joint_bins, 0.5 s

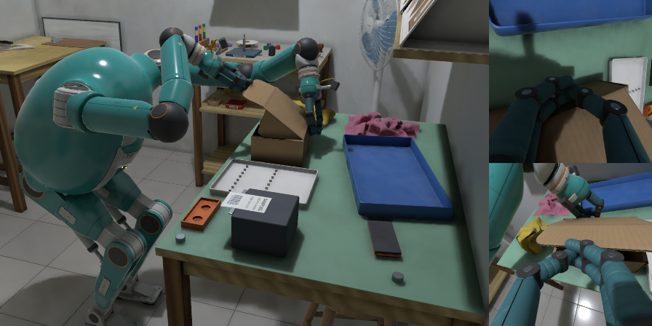R joints 121 46 -41 131 52 -106 172, 510 15 181, 79 34 -52, 30 -94 -17, 0, tips 0 1 142, 12 1 145, -12 3 144. L joints 116 36 -33 59 75 -89 130, 714 12 67, 24 -49 -84, -11 -87 48, 0, tips 0 4 144, 12 -4 146, -12 -5 146. Torso joints 242. Base. Camera 895 -1217 548, -27 86 -43, 95 30 1

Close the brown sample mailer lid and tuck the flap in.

111 125 120 142 102 129 130 1 128 128 128 128 128 128 128 128 128 128 129 128 130 128 127 129 0 128 128 128 128 128 128 128 128 128 127 128 128 128
